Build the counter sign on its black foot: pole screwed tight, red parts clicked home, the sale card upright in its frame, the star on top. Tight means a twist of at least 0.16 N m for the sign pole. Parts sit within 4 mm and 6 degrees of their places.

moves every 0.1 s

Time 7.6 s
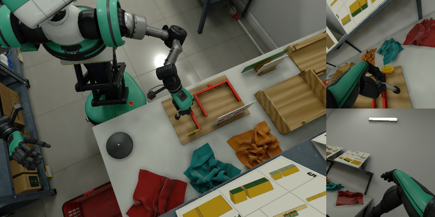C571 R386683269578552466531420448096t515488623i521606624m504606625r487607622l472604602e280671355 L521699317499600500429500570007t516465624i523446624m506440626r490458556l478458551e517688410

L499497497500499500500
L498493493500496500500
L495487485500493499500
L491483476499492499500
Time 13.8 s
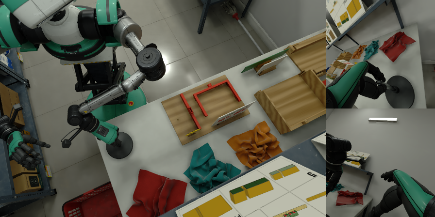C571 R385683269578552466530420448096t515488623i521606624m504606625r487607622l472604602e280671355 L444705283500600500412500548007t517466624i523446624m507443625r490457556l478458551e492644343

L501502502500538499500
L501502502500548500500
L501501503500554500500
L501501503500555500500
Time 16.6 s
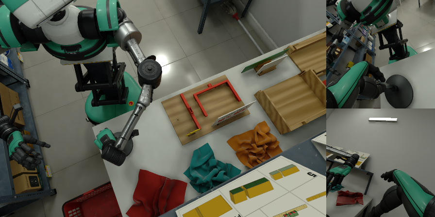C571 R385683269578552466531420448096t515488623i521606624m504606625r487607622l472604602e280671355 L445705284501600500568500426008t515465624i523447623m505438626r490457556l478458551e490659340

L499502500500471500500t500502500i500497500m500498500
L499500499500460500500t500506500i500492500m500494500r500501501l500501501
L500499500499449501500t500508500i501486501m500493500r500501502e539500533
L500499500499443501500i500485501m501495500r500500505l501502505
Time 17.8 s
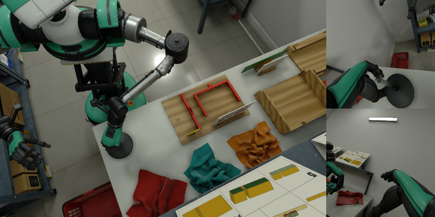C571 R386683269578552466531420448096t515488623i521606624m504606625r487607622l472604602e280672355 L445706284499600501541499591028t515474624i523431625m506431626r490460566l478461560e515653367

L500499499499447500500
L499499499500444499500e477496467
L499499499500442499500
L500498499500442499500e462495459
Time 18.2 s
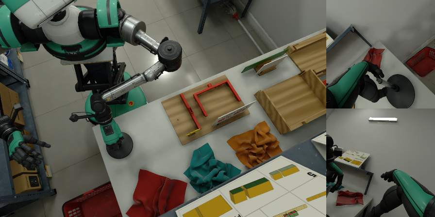C571 R386683269578552466531420448096t515488623i521606624m504606625r487607622l472604602e280671355 L445706284498600500457499590028t515474624i523431625m506431626r490460566l478461560e507652355

L500499500500452499500
L500499501501464499500
L500500501501480499500
L500500501501492499500
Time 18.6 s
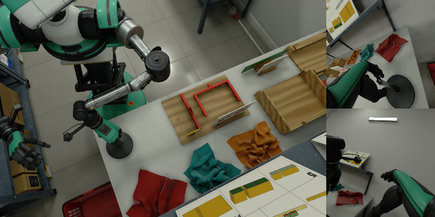C571 R386683269578552466531420448096t515488623i521606624m504606625r487607622l472604602e280672355 L445706284499600499418499557028t515474624i523431625m506431626r490460566l478461560e497652345

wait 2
L500499500
hold
L500499499
L499500498500501499500
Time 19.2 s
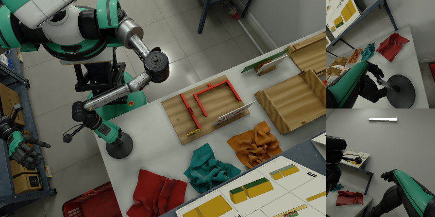C571 R386683269578552466531420448096t515488623i521606624m504606625r487607622l472604602e280672355 L445706284499600500416500555028t515474624i523431625m506431626r490460566l478461560e496652345

L499500498t500496501i500503501m500506500
Lt500490501i500509501m500511500
Lt500490500i500511500m500506499
L500499500t500494499i500507499m500506499
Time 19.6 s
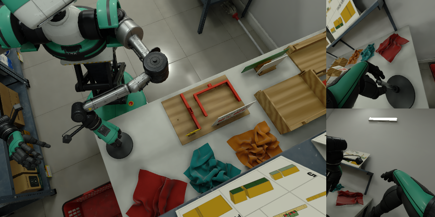C571 R386683269578552466531420448096t515488623i521606624m504606625r487607622l472604602e280672355 L445706283500600500417500555014t515469625i524439626m506440626r490460566l478461560e495652344

Li500501499m500501499
Lt501492497i500501499m500503499r500500499l501500499
Lt502488496i499503499m500504498r500500497l501500497
Lt502486496i499504499m500505498
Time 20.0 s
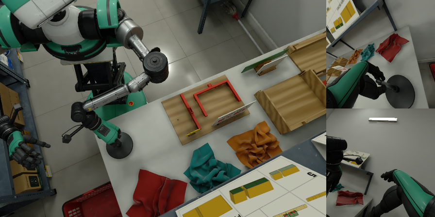C571 R386683269578552466531420448096t515488623i521606624m504606625r487607622l472604602e280672355 L444706284500600500417500555010t515467624i523442624m507442624r490460564l479461558e495652344

L501499500500505500500r500500497
L501499499500515500500i500503499r500500497l501499497
L501499499500528500500e520495517
L501499499500541500500t500487496r500500497
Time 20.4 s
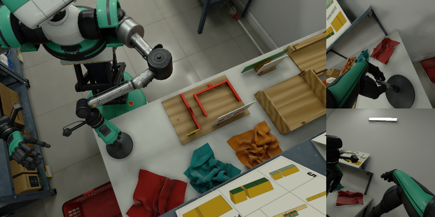C571 R385683269578552466531420448096t515488623i521606624m504606625r487607622l472604602e280671355 L444706284500600500430500571009t516466624i523443624m507443624r490460561l479460555e499652347

L501499500500550500500r500499497l500500498
L501500500500553500500l500500498e532503536
L501500500499554500500
L501500500499554500500t498488496r500499498l500499498
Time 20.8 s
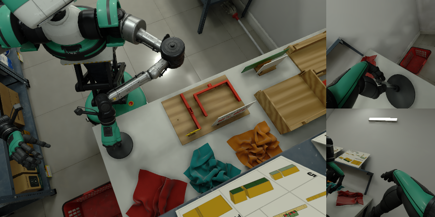C571 R386683269578552466531420448096t515488623i521606624m504606625r487607622l472604602e280671355 L444706284501600501505499600008t517466624i524443624m507443624r490459558l479460553e511652361

L501500500499553500500
L501500500500550500500
L501500500500548501500t497489496r499499499l500499499e502503503
L501500500500547501500
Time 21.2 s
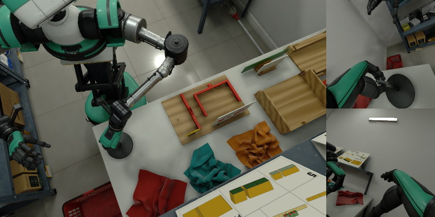C571 R386683269578552466531420448096t515488623i521606624m504606625r487607622l472604602e280672355 L445706284501600500568499573008t517465624i524442625m507442624r490458556l478459551e515654366

L501500500500547501500
L501500500500550500500
L500500500500552500500
L500500500500554500500e473506467
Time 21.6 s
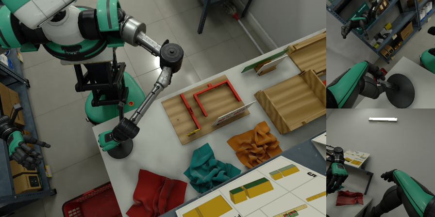C571 R386683269578552466531420448096t515488623i521606624m504606625r487607622l472604602e280672355 L445706284501600499599499511008t516465624i524442625m507441625r490458556l478458551e510658358

L500500500501554500500
L500501501501554500500
L500501501501553500500e458499465
L501500501501545500500
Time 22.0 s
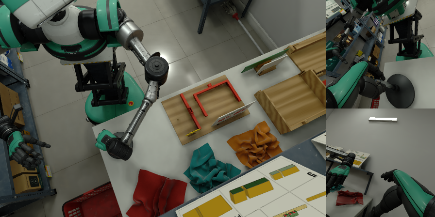C571 R386683269578552466531420448096t515488623i521606624m504606625r487607622l472604602e280671355 L445706284499600500579501439008t515465624i524442625m507441625r490458556l478458551e495659344

L501500501501534499500
L500500501500520499500
L500500501500508499500t498490497i499504499m499506498
hold
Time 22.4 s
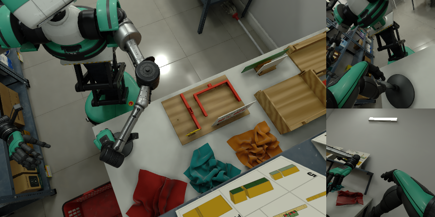C571 R386683269578552466531420448096t515488623i521606624m504606625r487607622l472604602e280671355 L445706284499600500562501422008t514465624i524443625m506441625r490458556l478458551e487659339

hold
L500500501500504499500t499491497i499503499m500505498
L500500501500506500500t500496499i500501499m500502499
L500500501500498500500t501500500i500499500m500499500
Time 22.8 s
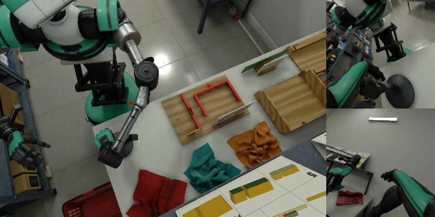C571 R386683269578552466531420448096t515488623i521606624m504606625r487607622l472604602e280671355 L445706284499600500559501419009t514466624i523443624m506442624r490458556l478458551e486658338

L501500501500487500500t500501500i500498500m500498500
L501500501500479500500t500501500i500498500m500498500e518500510
L500500500500474500500t500502500i500497500m500498500
L500500500499463500500t500504500i500495500m500495500
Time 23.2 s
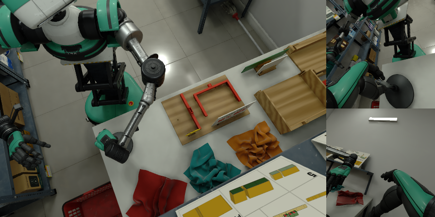C571 R386683269578552466531420448096t515488623i521606624m504606625r487607622l472604602e280672355 L445706284500600500581500442014t514468624i523440624m506439625r490458556l478458551e492659342

L500499500499453501500t500506500i500493501m501493500r500501504l500501501e539500530
L501499500499449501500i500494501l501502505
L501498500499448501500i500496501r500502507l500502504
L500499500499447501500l501502504e531494537
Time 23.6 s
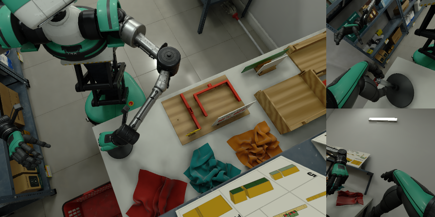C571 R386683269578552466531420448096t515488623i521606624m504606625r487607622l472604602e280672355 L445706284501600500599499511026t514473624i523433625m507432625r490459562l478460555e507659355

L499499500499447501500t501501500i500499500r500501505l500501505
L499498500499450502500r500500502
L499499501499453502500m500500501r500500502
L499498500499454501500e507489512
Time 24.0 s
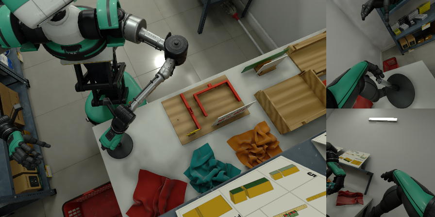C571 R386683269578552466531420448096t515488623i521606624m504606625r487607622l472604602e280671355 L445706284500600501569500573027t515474624i523433625m507432625r490460565l478461559e515655366

L499499500499455500500
L500499500499453500500e497501495
L500499500499451500500
L500499499499448500500
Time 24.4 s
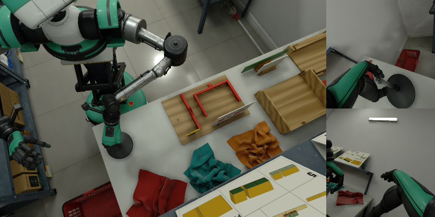C571 R386683269578552466531420448096t515488623i521606624m504606625r487607622l472604602e280672355 L445706284500600500516500599027t515474624i523433625m507432626r490460566l478461559e514654365

L499498498500447500500e477495468
L499499499500447500500t500496500i500505500m500506500
L500499500500447499500t500490500i500510500
L500500500500452499500i500505500m500506499e467499467
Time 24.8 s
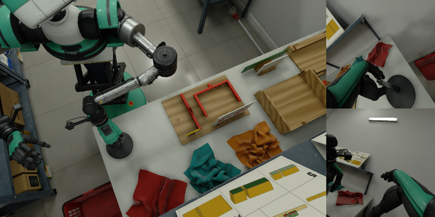C571 R386683269578552466531420448096t515488623i521606624m504606625r487607622l472604602e280671355 L445706284499600499437500578016t515469624i524439626m507437626r490460566l478461559e504654352

L500499500501462499500t500496500i500506499m500506499
L500499500501475499500t501499499i500501499m500502499
L500500500501488499500t502494498i500503499m500503499r500500498l501499498
Lt502490497i499503499m499503499r500500497
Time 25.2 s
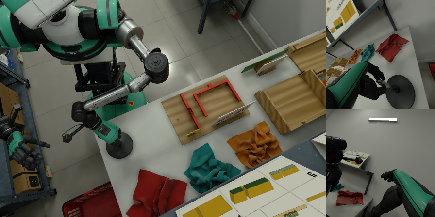C571 R386683269578552466531420448096t515488623i521606624m504606625r487607622l472604602e280672355 L445706284500600500417500555012t514468624i524442625m507441624r490460565l479461558e496654344

Ll501499497
L501500500500505500500t502490497i499503499m500502499r500500497
L501500500500515500500r500500497l501500498
L501500500500528500500t502489497i500506499m500503499l500500498
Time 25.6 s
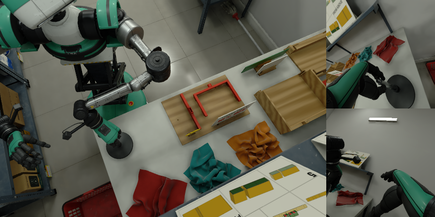C571 R385683269578552466531420448096t515488623i521606624m504606625r487607622l472604602e280672355 L444706284500600500425500566009t515466624i523442625m506443624r490460561l479460556e498654346

L502500500500541499500t501489497r500500497l500500498e528496526
L502500500500550499500l500500498
L501500500501553500500r500499497l500499498
L501500500501554500500t499489497l500499498
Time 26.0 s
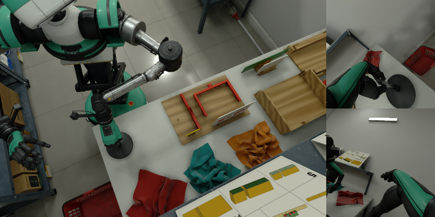C571 R386683269578552466531420448096t515488623i521606624m504606625r487607622l472604602e280672355 L445706284500600500476500597008t516466624i524443625m506444624r490460559l478460553e509654358

L501500500500555500500i498506498r500499498l500499498e521503530
L501500500499554500500
L501500500499550501500
L501500500500548501500t498491497i499507497r500499499l500499499
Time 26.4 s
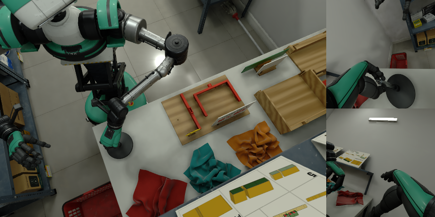C571 R386683269578552466531420448096t515488623i521606624m504606625r487607622l472604602e280672355 L445706284501600500548499588008t516465624i524442626m506444624r490459557l478459551e515655366

L501501500500547500500
L501501500500547500500
L501501500500550500500t498491497r500498499e486507479
L501501501500553500500
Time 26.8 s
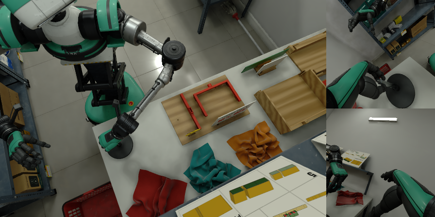C571 R385682269578552466531420448096t515488623i521606624m504606625r487607622l472604602e280672355 L445706284501600500596499529008t515465624i524442625m506443624r490457556l478458551e512658361

L501500501501554501500
L500501501501554500500e466504463
L500501501501554500500
L501500501500553500500
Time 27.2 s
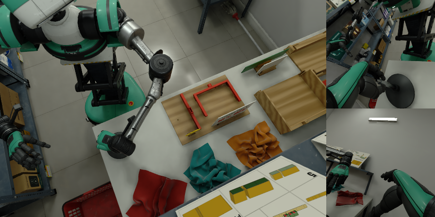C571 R386682269578552466531420448096t515488623i521606624m504606625r487607622l472604602e280671355 L445706284500600499593500463008t514465624i524442625m506442624r490457555l478458551e499660347

L501500501501545500500t499494498i498506498
L501500501501534499500t500492497i498506498m500505498e471495481
L501500501500520499500
L501500501500508499500
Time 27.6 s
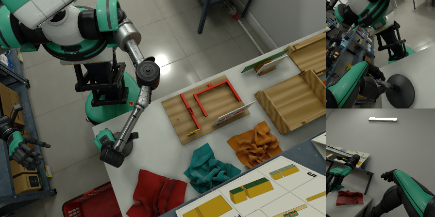C571 R385683269578552466531420448096t515488623i521606624m504606625r487607622l472604602e280672355 L445706284499600500562501422008t514466623i523443625m506443624r490457555l478458551e487659339

Lt500492498i499505498m501503499
Lt501491497
L500500501500500500500m500504498
hold
hold
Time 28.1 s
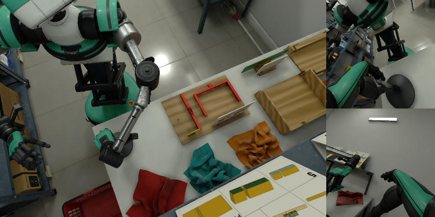C571 R385683269578552466531420448096t515488623i521606624m504606625r487607622l472604602e280672355 L444706284499600500562501421008t513466623i523443624m506443624r490457555l478458551e487659338

L501499500
L500499500500500500500
hold
L500500501
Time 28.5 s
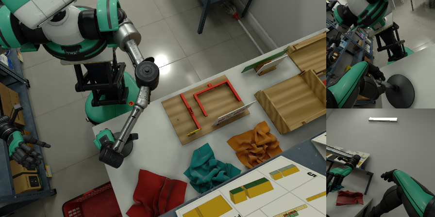C571 R386683269578552466531420448096t515488623i521606624m504606625r487607622l472604602e280672355 L445706284499600501561501421008t513466623i523443624m506443624r490457555l478458551e486659338

hold
hold
L501500501500503500500t501495499i499503499m500502499
L501500501500505499500t500499500i500501500m500501500
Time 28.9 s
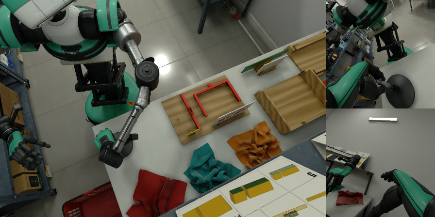C571 R386683269578552466531420448096t515488623i521606624m504606625r487607622l472604602e280672355 L445706284499600500560501420008t513466623i523443624m506443624r490457555l478458551e486659338

L501500501500497499500t500501500i500499500m500499500
L501500500500487500500t500501500i500498500m500498500
L501500500500479500500t500502500i500497500m500497500
L500500500499474500500t500503500i500497500m500497500
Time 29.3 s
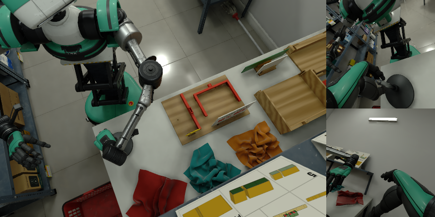C571 R386683269578552466531420448096t515488623i521606624m504606625r487607622l472604602e280672355 L445706284500600501571500430012t513468624i523441625m505440624r490457555l478458551e489660340

L500500500499463500500t501505500i500493500m500493500r500501502l500501501e532501522
L500499500499453501500i500493501m501493501r500502506l501502505
L501499500499448501500t501503501r500502504l500502504
L500498500499448501500t501502501r500503504l501502506e536496537
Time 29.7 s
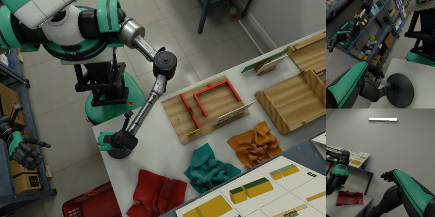C571 R386683269578552466531420448096t515488623i521606624m504606625r487607622l472604602e280672355 L445706284501600500600499492025t514473624i523433626m506433625r490459560l478460555e503660351

L500498500499448501500i500499500r500502504
L499498500499447502500i500499500l501501504
L499499500499449502500
L499499501499451501500r500500502e513488521
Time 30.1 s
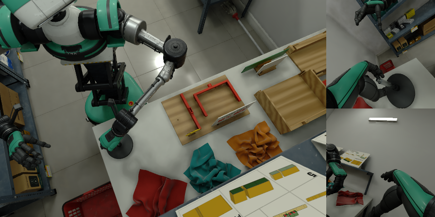C571 R386683269578552466531420448096t515488623i521606624m504606625r487607622l472604602e280672355 L445706284501600500584499554027t515474625i523433626m506433625r490460564l479461559e514658364

L500499500499452501500
L499498500499453501500
L499499500499451500500r500499501e497502494
L499499500499449500500
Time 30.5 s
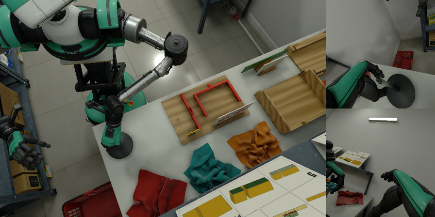C571 R386683269578552466531420448096t515488623i521606624m504606625r487607622l472604602e280671355 L445706284500600501531499595027t515474625i523433626m506433625r490460565l479461559e515655366

L500499499499448500500
L500498499499448500500t500498500i500501500
L500499500500447499500t500494500i500506500m500506500e471496464
L500499500500447499500m500510500
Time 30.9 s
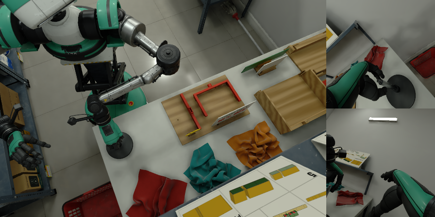C571 R386683269578552466531420448096t515488623i521606624m504606625r487607622l472604602e280672355 L445706284499600500449500586020t515471625i523436626m507435625r490460566l479461559e507655355

L499499500500454499500t500494500i500506500m500505500
L499500500501464499500t500499500i500506500m500505500
L500500500501478499500t501496498i500502499m500500499e483499486
L500500501501490499500t502491497i500502498m500502498r500500498l500499498
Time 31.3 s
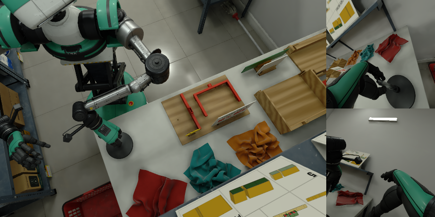C571 R385683269578552466531420448096t515488623i521606624m504606625r487607622l472604602e280672355 L445706284500600500418500557013t514469625i523442626m507441625r490460566l479461559e496656345

Lt502487496i499503498m499503498r500500497l501500497
Ll501500497
L501499499500507500500r500500497l501499497
L502499499500517500500t502489497i500504499m500502500r500500497l500500497
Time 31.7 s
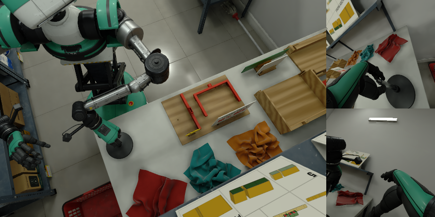C571 R385683269578552466531420448096t515488623i521606624m504606625r487607622l472604602e280672355 L445706284500600500420500560009t514467624i523442624m506443623r491460562l479460555e496655345

L502499499500531500500l500500498
L502499499500544500500t501488497r499500497l500500498
L501499499500551499500i499504499l500499498e533498534
L501500499500554499500r500499497
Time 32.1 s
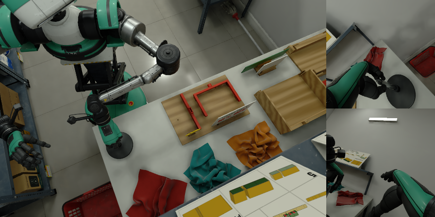C571 R386683269578552466531420448096t515488623i521606624m504606625r487607622l472604602e280672355 L445706284501600500470500595008t516466624i524442625m506444624r490460559l479460553e507655355

L501500499500555500500r500499498l500499498
L501500500500555500500t499489496
L501500500500552500500r500499499l500499499e514501522
L501500499500549501500m500502499
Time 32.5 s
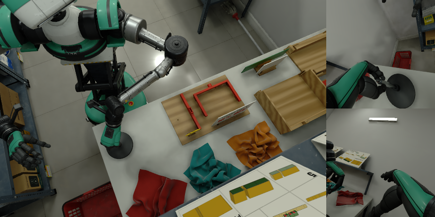C571 R386682269578552466531420448096t515488623i521606624m504606625r487607622l472604602e280672355 L445706284501600501543499590008t516465624i523441625m506443624r490459557l478459551e515656366

L501500499500548501500
L501500500499549501500t499491497i499506498r499499499l500499500
L500500500499550500500
L500500500500551500500
